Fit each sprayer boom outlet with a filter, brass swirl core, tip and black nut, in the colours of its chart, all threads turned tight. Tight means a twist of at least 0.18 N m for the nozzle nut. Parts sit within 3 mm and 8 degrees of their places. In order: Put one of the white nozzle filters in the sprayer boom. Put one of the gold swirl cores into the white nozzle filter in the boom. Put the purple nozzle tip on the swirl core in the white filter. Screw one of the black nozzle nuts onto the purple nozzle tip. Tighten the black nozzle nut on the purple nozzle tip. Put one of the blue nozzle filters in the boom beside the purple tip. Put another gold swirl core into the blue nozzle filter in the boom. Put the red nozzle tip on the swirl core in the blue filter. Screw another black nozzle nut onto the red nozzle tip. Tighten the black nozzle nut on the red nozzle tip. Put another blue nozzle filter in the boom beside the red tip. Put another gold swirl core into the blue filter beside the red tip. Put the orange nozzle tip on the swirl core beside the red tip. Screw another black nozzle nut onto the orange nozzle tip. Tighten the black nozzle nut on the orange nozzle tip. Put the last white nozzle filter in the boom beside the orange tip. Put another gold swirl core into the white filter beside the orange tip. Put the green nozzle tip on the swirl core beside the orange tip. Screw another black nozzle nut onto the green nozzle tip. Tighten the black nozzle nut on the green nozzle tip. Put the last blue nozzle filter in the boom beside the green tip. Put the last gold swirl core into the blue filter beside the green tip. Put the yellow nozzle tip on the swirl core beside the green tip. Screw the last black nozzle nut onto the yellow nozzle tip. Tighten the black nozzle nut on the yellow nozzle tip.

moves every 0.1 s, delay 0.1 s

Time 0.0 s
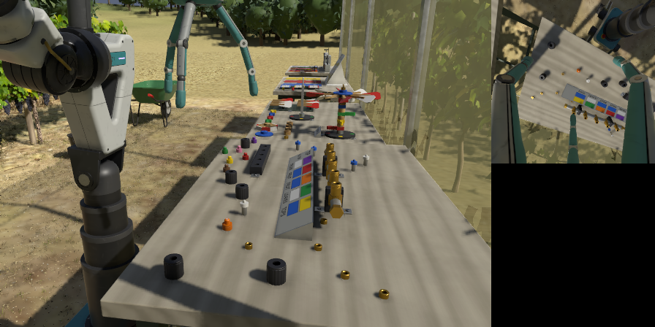C518 R480524421500600500523500597175t500404700i583548700m417548700e404446377

R499499502
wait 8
R500499502
R504499506t500506500i495497500m505497500
R508499510t500512500i490494500m510494500
R508499510t500512500i490494500m510494500
R505499508t500511500i491495500m509495500
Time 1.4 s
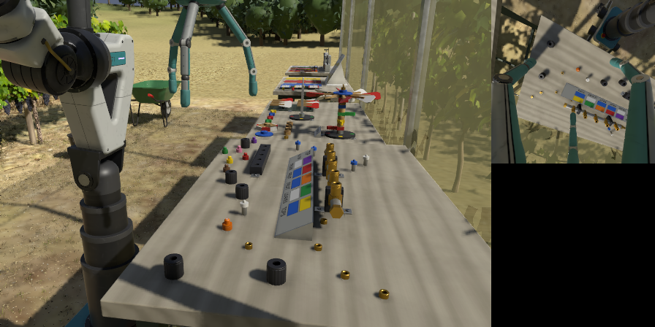C518 R482524423500600500523500597161t500413700i575543700m425543700e405445378

Rt500511500i490495500m510495500
Rt500511500i490495500m510495500
Rt500511500i491495500m509495500
Rt500511500i491494500m509494500
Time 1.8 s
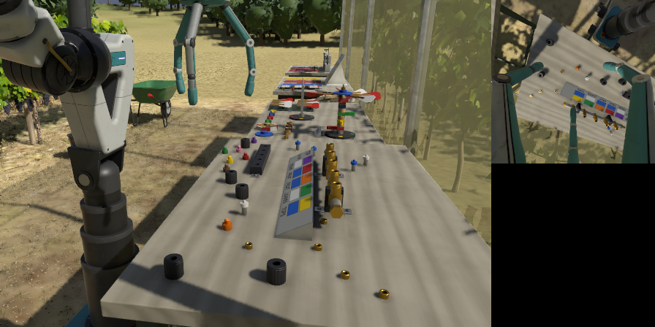C518 R483524424500600500523500597137t500426700i565538700m435538700e406444379

Rt500511500i491494500m509494500
Rt500511500i491494500m510494500
R498498502t500511500i490494500m510494500
R498497502t500511500i490495500m510494500
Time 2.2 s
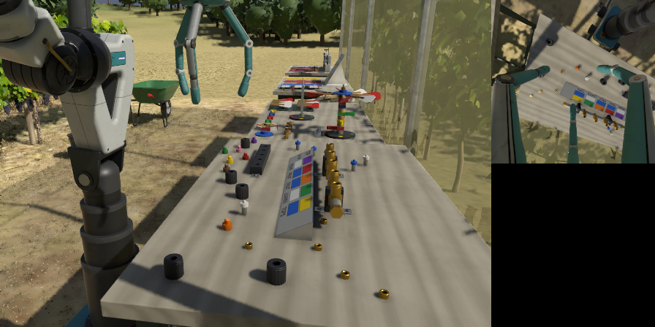C518 R483524424500600500523500597106t500441700i552530700m448530700e406444379

Rt500511500i490495500m510494500
R499498502t500512500i490494500m510494500
Rt500512500i490494500m510494500
Rt500512500i490494500m511494500
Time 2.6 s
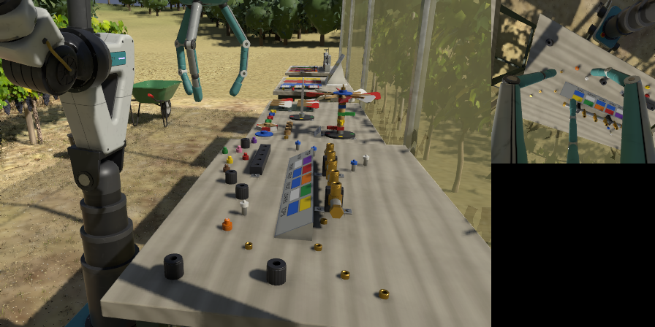C518 R483523424500600500523500597077t500456700i540523700m460523700e406444379

Rt500512500i489494500m511494500
Rt500512500i489494500m511494500
Rt500506500i490494500m505497500
Rt500504500i495497500m505497500
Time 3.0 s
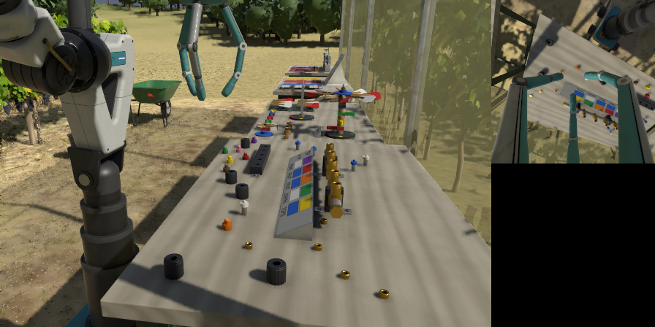C518 R483524424500600500523500597051t500470700i529517700m472516700e406444379

Rt500504499i497498499m504498499 B501503503
Rt500509498i492496497m511494497 B502513512
Rt500500499i499500500m501499500 B504528524
Rt500497501 B506542536
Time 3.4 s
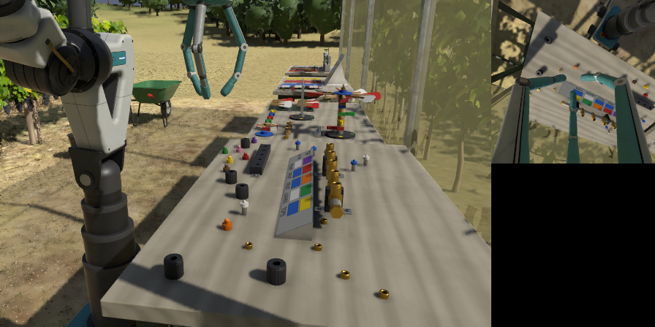C518 R485524428500600501520499598031t500479698i519511698m481511698e409444381

B508553545
B509557550
Ri501500500 B508555549
B507548543
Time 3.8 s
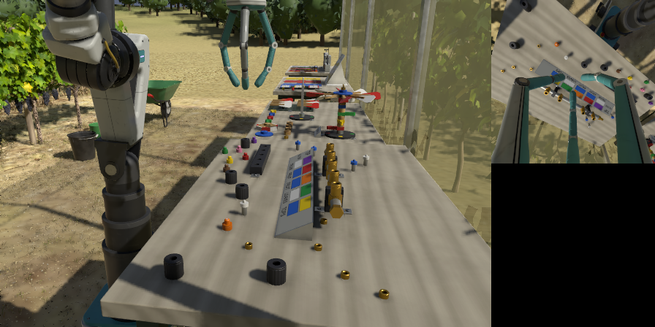C518 R503523465500600500507500600039t500474700i522513700m478512700e432442405

B506537534
B504522522
B501507510
hold
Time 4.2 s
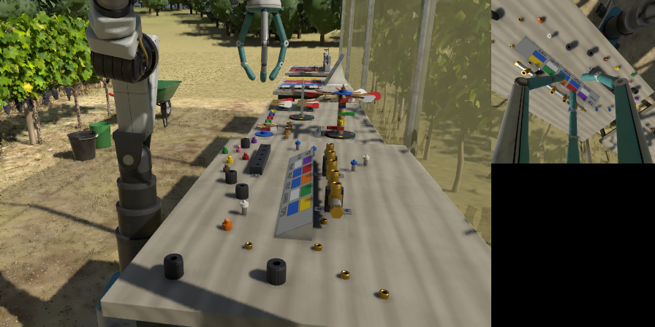C518 R510523488500600499498501600039t500474700i522513700m478512700e446445422

hold
hold
hold
hold
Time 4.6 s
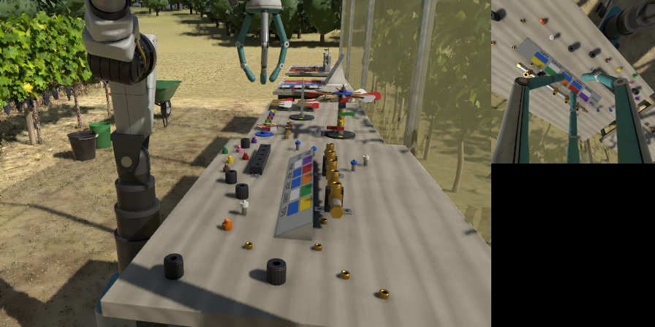C518 R510524483500600501498499600039t500474700i522513700m478512700e447445421

hold
hold
hold
hold
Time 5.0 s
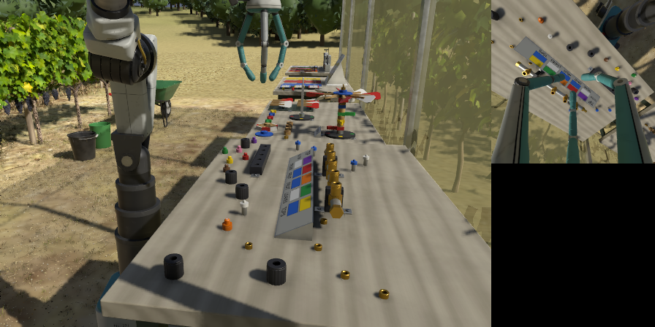C518 R510523486500600500498500600039t500474700i522513700m478512700e447444423

hold
hold
hold
hold
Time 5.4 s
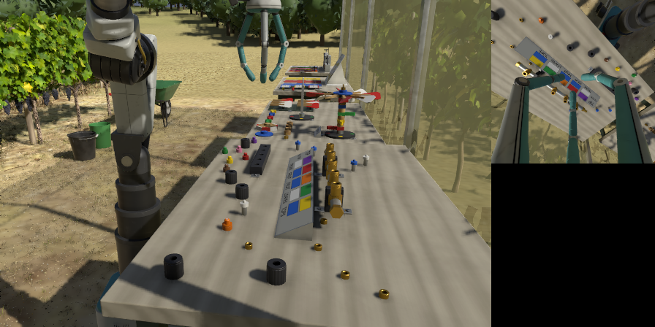C518 R510524486500600500498500600039t500474700i522513700m478512700e447444423

R499498500
R500498497501501500500
R501496493502503499500
R503495488503505499500
R504493482504506498500
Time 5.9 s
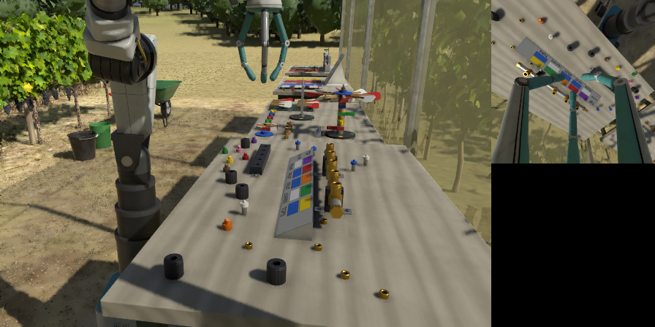C518 R511523484500600502500498600039t500474700i522513700m478512700e446445422

R505493477505507498500e484515481
R506493472506508498500e481519478
R506493468508510498500e479523476
R506494464509511498500e478529472
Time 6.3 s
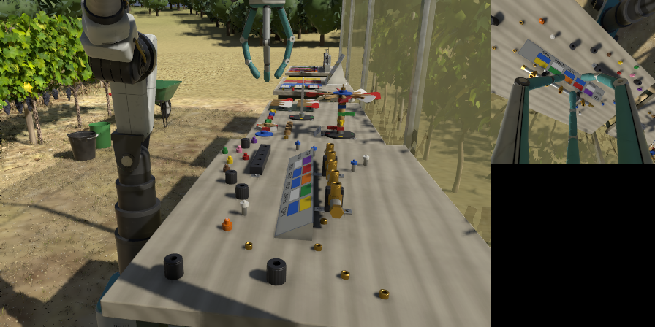C518 R513521477503600508508492599039t500474700i522513700m478512700e442449416

R505496460510512498500e477534470
R504500457511512499500e477539469
R504504456513512499500e478545469
R504509457515512500500e481551470
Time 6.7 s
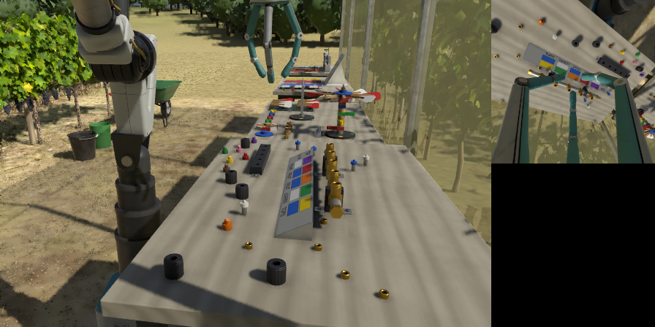C518 R515520464506598519521480596039t500474700i522513700m478512700e434459407

R504514459516511501500e485556471
R504521462517510502500e488563472
R505527467517508502500e493566475
R507534473518507503500e499570479
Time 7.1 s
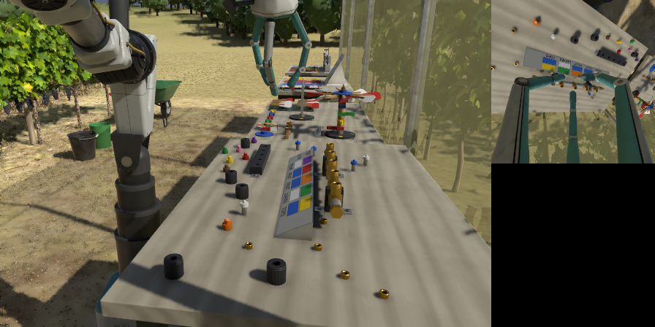C518 R517524452509593535531465588039t500474700i522513700m478512700e429476398

R509539482518505504500e506574483
R512544492519502505500e514575488
R515547503519499506500
R519548515518496507500e532572500
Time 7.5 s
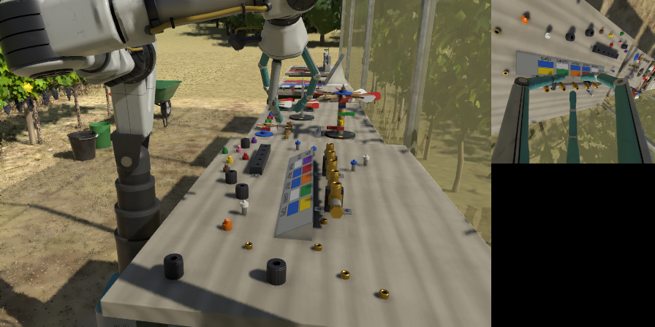C518 R520537446507583556539446575039t500474700i522513700m478512700e429499391

R522549527517494508500e542572507
R524547540515491508500e549566513
R525544552514488508500e556559520
R526540562512486507500e561551526
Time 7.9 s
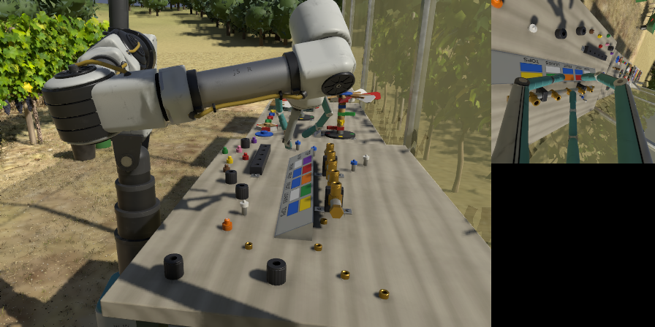C518 R526553455496570571539436566039t500474700i522513700m478512700e442523393

R525534570509483507500e566543533
R525529577506482506500e571533539
R525522580503481504500e572521543
R527515581499482502500e572510547
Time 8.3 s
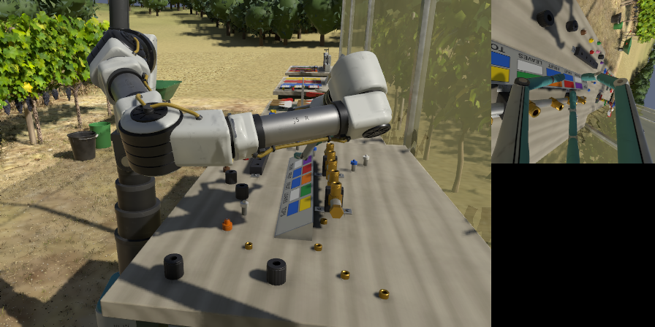C518 R533563475479562576533432565039t500474700i522513700m478512700e463538402

R527507579496482500500e571498550
R526502577493483499500e569487553
R524499573490483497500e563477554
R523497566488484492500e556469552
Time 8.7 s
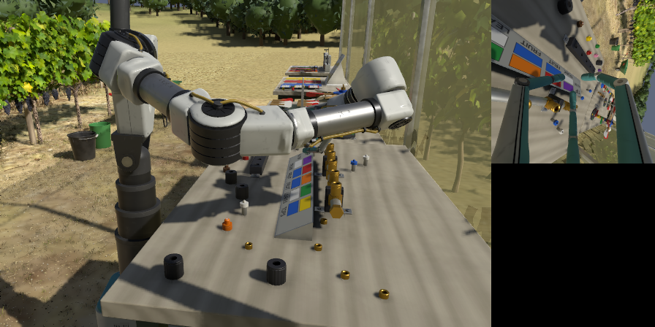C518 R541567500462563568520434572039t500474700i522513700m478512700e487540419

R524496555487484486500e548462548
R527495542487483481500e538458542
R530494532486483478500e531455538
R532492524486483477500e526456536
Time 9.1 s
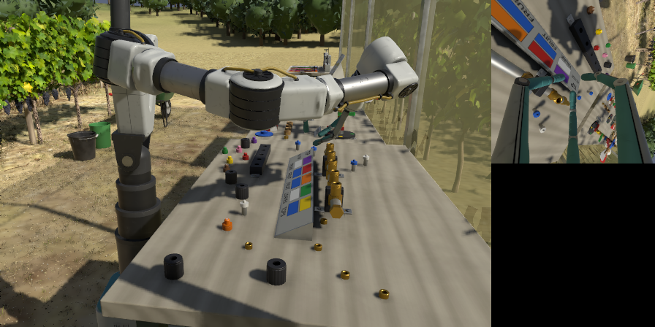C518 R550568519459578548494445583039t500474700i522513700m478512700e504528435

R532489519486483477500e521454533
R531486514486484478500e516455530
R529484510486485480500e512457528
R528482507486487481500e509460526
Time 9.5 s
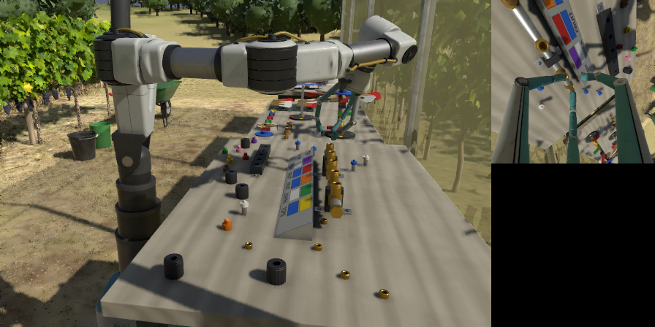C518 R562566524473592528466463587039t500474700i522513700m478512700e512513447

R526482504486488483500e507463526
R524482502487490485500e504468522
R521482501489491487500e503471520
R518483500490492489500
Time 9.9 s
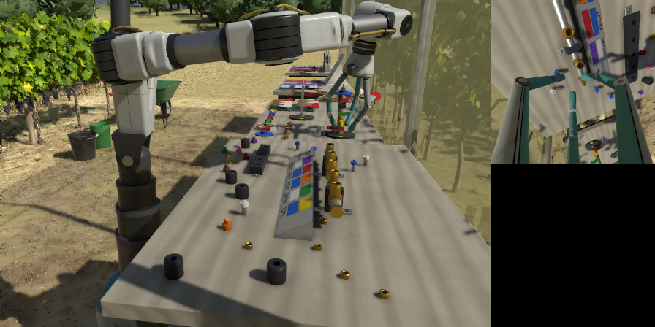C518 R572561524488599511450484585039t500474700i522513700m478512700e514501455

R516484499492493490500
R512487499493495492500
R508490499495497494500
R504493500497498497500
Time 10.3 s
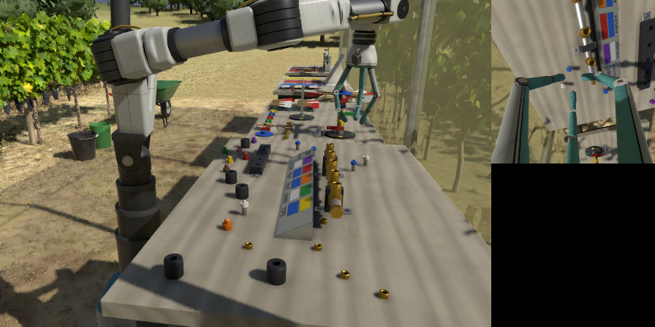C518 R578556522498600502442497582039t500474700i522513700m478512700e515493460

hold
hold
R499499501
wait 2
R499507501
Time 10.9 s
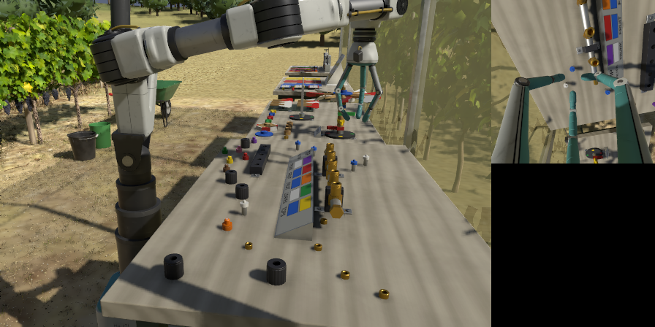C518 R579555522500600500441500581039t500474700i522513700m478512700e515492461

R500516502500498499500
R501531502500494499500
R501542502500489499500
R502552502500484500500e504523500
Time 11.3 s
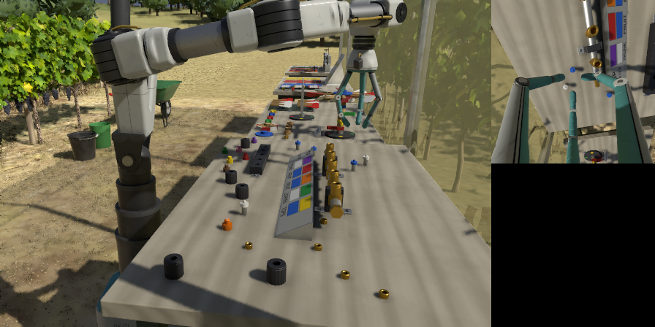C518 R580562522500600500438500579039t500474700i522513700m478512700e515494461

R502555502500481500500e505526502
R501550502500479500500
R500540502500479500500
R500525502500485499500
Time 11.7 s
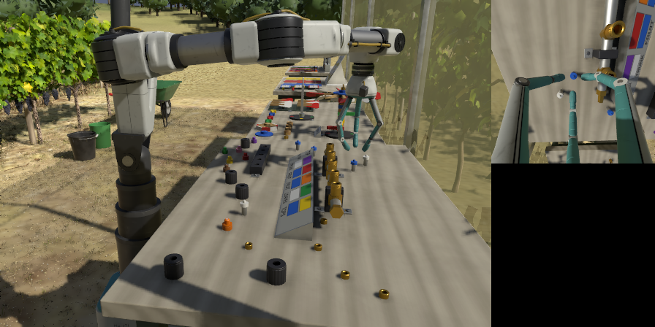C518 R581579523500600500423500564039t500474700i522513700m478512700e516502460

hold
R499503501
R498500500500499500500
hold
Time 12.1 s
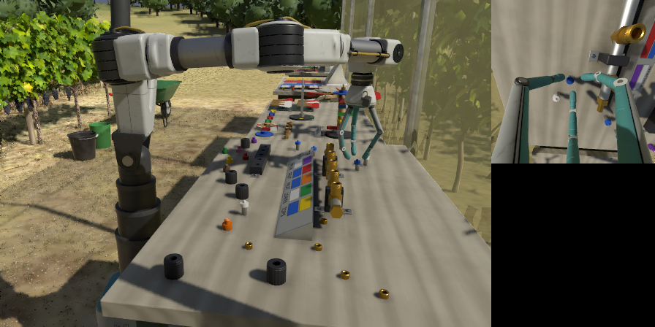C518 R581584523501600500417500556039t500474700i522513700m478512700e516505460

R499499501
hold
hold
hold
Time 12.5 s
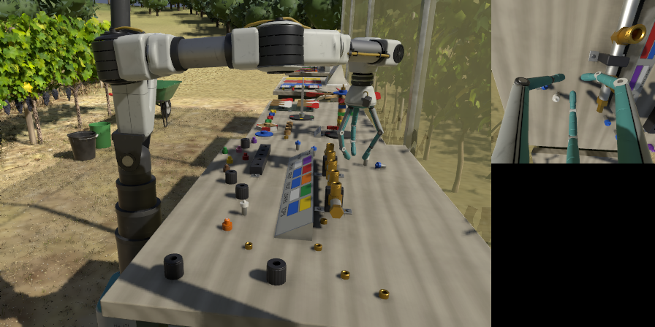C518 R581584523500600500417500556039t500474700i522513700m478512700e516505460

hold
R499497501
R500495503499501500500
R502493505499506500500
R505493507500511500500
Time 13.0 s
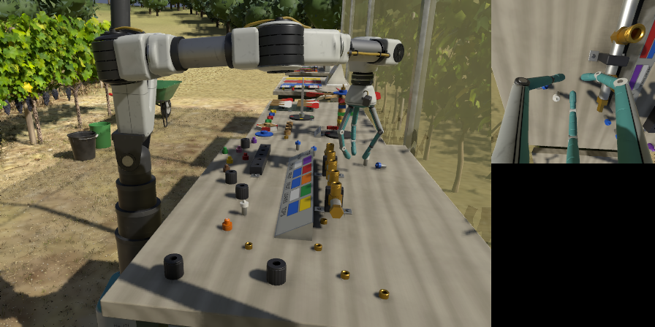C518 R581583523500600500417500556039t500474700i522513700m478512700e517505461

R507494509500517500500
R508496510500520500500
R509497511500522500500
R509498511500523499500
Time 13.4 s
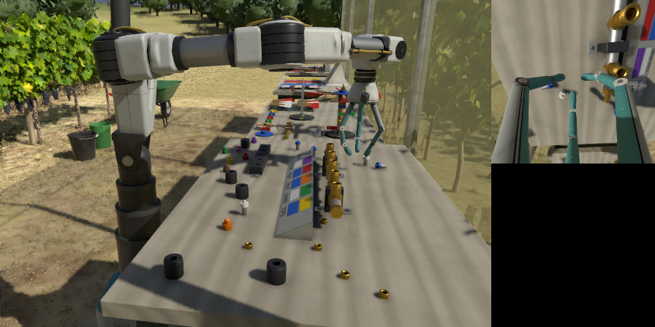C518 R583582526500600500429500571039t500474700i522513700m478512700e517505465

R509498511500523499500
R509499511500523499500
R509499511500523500500
R509500511500523500500
